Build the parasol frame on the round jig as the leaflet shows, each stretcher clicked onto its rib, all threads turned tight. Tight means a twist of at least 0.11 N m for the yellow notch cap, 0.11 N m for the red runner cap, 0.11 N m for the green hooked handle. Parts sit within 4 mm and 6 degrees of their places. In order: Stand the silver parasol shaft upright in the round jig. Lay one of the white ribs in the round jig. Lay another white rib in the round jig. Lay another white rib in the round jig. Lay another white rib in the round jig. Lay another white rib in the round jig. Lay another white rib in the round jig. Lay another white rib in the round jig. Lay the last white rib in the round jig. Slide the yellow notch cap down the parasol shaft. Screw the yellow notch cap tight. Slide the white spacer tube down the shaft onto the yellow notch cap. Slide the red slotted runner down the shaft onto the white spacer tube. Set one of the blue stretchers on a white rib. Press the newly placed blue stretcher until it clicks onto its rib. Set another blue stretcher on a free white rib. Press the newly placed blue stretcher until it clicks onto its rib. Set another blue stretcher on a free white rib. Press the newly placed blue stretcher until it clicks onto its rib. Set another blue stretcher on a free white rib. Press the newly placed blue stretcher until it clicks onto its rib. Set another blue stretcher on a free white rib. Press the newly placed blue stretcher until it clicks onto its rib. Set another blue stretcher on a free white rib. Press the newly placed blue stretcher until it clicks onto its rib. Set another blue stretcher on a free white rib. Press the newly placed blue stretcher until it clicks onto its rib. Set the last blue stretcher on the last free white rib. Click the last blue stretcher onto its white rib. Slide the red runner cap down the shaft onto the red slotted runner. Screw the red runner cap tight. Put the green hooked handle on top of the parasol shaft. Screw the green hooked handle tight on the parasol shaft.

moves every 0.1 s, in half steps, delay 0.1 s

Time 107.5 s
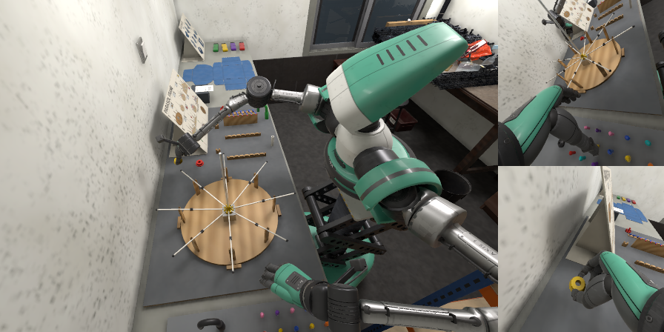C547 R418681434460591494484500599014t515526624i515565625m507543564r490541557l478541552e507616460 L523664297500600500568500427096t515512623i521394624m504394625r488393622l472396602e620610273

R529424446503432492500e526448552
R532424449503432492500
R534422450504434494500
R537422451504434494500
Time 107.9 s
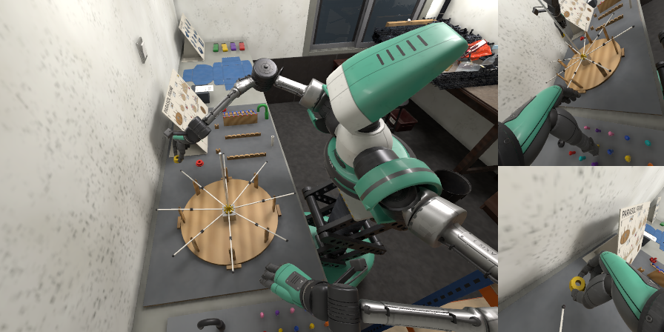C547 R424665421472594479439500579014t515526624i515565625m507544563r490542556l478541551e513605471 L523664297500600500568500427096t515512623i521394624m504394625r488393622l472396602e620610273

R540422453503434497500e524474536
R540424453501434497500e526476533
R540424455502434499500
R543426456500434500500
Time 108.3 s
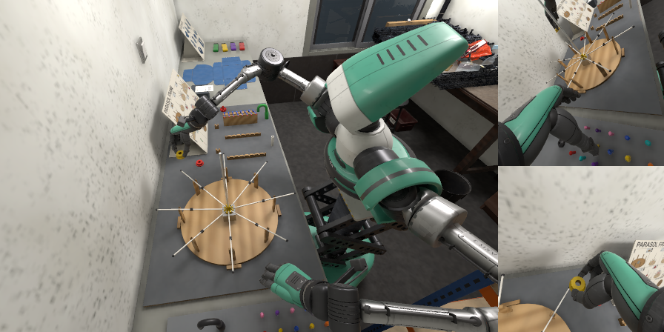C547 R433649411487595471409500541014t515526624i515565625m507544563r490542556l478541551e518599479 L523664297500600500568500427096t515512623i521394624m504394625r488393622l472396602e620610273

R545426455497434499500
R547428454496434500500
R547430454496432500500
R549430454493432498500
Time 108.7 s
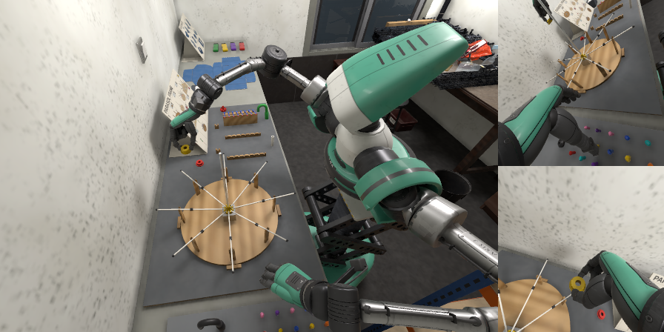C547 R444633401501595468400499494014t515526624i515565625m507544563r490542556l478541551e521599484 L523664297500600500568500427096t515512623i521394624m504394625r488393622l472396602e620610273

R552432452492434497500e490504485
R554436451492434495500e485500472
R557440448493432494500
R561446447493434494500
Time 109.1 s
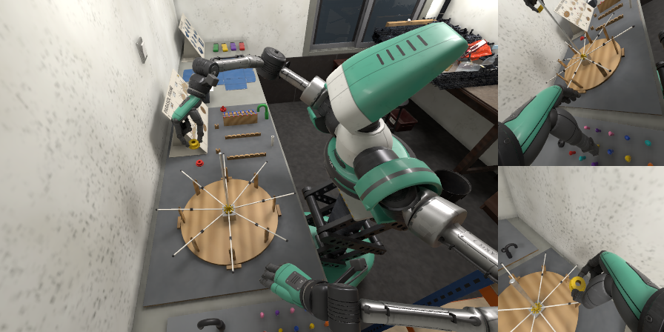C547 R455618391519593469415499447014t515526624i515565625m507544563r490542556l478541551e519600481 L523664297500600500568500427096t515512623i521394624m504394625r488393622l472396602e620610273

R567458444496436495500
R568470444497440497500
R562486450499452496500
R550500462499466496500e493502471
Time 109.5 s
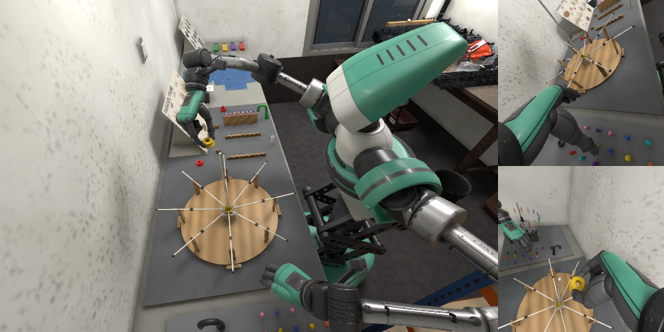C547 R470609379534592479448499414014t515526624i515565625m507544563r490542556l478541551e514601469 L523664297500600500568500427096t515512623i521394624m504394625r488393622l472396602e620610273

R529504480499482498500
R510502494
hold
hold
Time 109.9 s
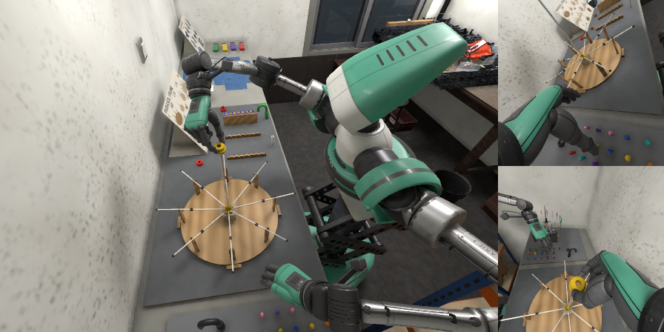C547 R477609374538591484463500407014t515526624i515565625m507544563r490542556l478541551e512601465 L523664297500600500568500427096t515512623i521394624m504394625r488393622l472396602e620610273

R500500500500498500500
R500502500500494500500
R499504498499490498500
R499504498499488498500
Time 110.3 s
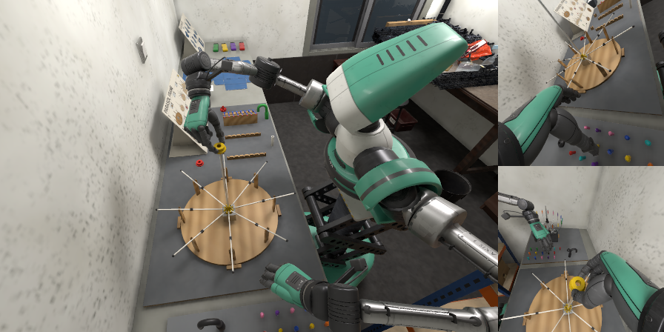C547 R477609374539591485465500406014t515526624i515565625m507544563r490542556l478541551e512601464 L523664297500600500568500427096t515512623i521394624m504394625r488393622l472396602e620610273

R501506497500488500500
R501506497498490501500
R501508497500492500500
R500510500500494500500
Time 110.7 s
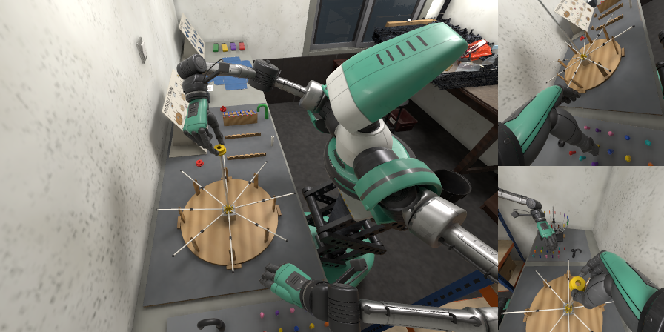C547 R477611374540591488473499404014t515526624i515565625m507544563r490542556l478541551e511603462 L523664297500600500568500427096t515512623i521394624m504394625r488393622l472396602e620610273

R500512500500496500500
R500514500
R500512500
R500510500
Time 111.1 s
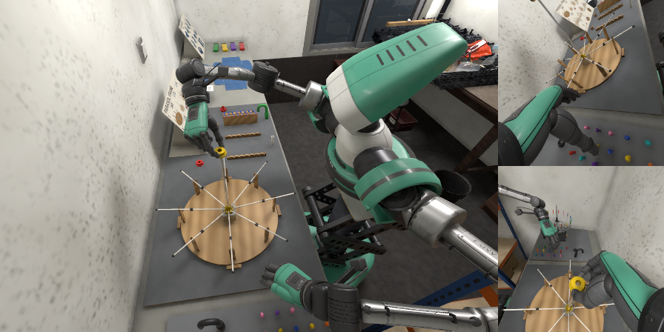C547 R477613374541591489476499403014t515526624i515565625m507544563r490542556l478541551e510604461 L523664297500600500568500427096t515512623i521394624m504394625r488393622l472396602e620610273

R500516500500498500500
R500528500500496500500
R500548500500488500500
R499564498500478500500e493528492
